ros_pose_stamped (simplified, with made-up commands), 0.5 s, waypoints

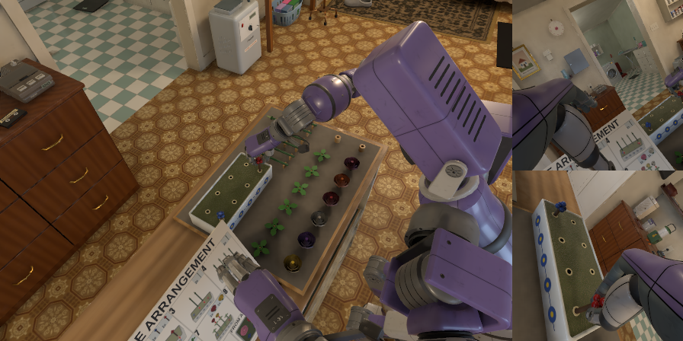R 573 -61 112, 19 -14 -97, 76 65 5, 1, tips 16 33 124, 17 54 125, 6 44 67, -10 42 59. L 343 350 352, 40 -26 -88, -83 29 -47, 96, tips 15 12 123, 21 -106 124, 4 -106 125, -13 -107 122. Base. Camera 223 503 909, 33 -52 -78, -88 -46 -7
right_pose: {position: {x: 0.5731, y: -0.0614, z: 0.1119}, orientation: {x: 0.420, y: 0.900, z: -0.025, w: 0.117}}
right_gripper: {position: 0.0008}
right_thumb: {thumb_x: 0.0157, thumb_y: 0.0332, thumb_z: 0.1236}
right_index: {index_x: 0.0167, index_y: 0.0536, index_z: 0.1253}
right_middle: {middle_x: 0.0061, middle_y: 0.0445, middle_z: 0.0667}
right_ring: {ring_x: -0.0099, ring_y: 0.0417, ring_z: 0.0585}
left_pose: {position: {x: 0.3429, y: 0.3499, z: 0.3523}, orientation: {x: -0.549, y: 0.798, z: -0.230, w: 0.094}}
left_gripper: {position: 0.0960}
left_thumb: {thumb_x: 0.0150, thumb_y: 0.0120, thumb_z: 0.1231}
left_index: {index_x: 0.0211, index_y: -0.1057, index_z: 0.1242}
left_middle: {middle_x: 0.0040, middle_y: -0.1062, middle_z: 0.1253}
left_ring: {ring_x: -0.0125, ring_y: -0.1069, ring_z: 0.1215}
base: {forward: 0.0000, left: 0.0000, turn_left: 0.000}

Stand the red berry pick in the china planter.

right_pose: {position: {x: 0.5726, y: -0.0612, z: 0.0878}, orientation: {x: 0.420, y: 0.900, z: -0.025, w: 0.117}}
right_gripper: {position: 0.0000}
right_thumb: {thumb_x: 0.0175, thumb_y: 0.0382, thumb_z: 0.1226}
right_index: {index_x: 0.0174, index_y: 0.0497, index_z: 0.1237}
right_middle: {middle_x: 0.0061, middle_y: 0.0444, middle_z: 0.0666}
right_ring: {ring_x: -0.0099, ring_y: 0.0417, ring_z: 0.0589}
left_pose: {position: {x: 0.3430, y: 0.3500, z: 0.3522}, orientation: {x: -0.549, y: 0.798, z: -0.230, w: 0.094}}
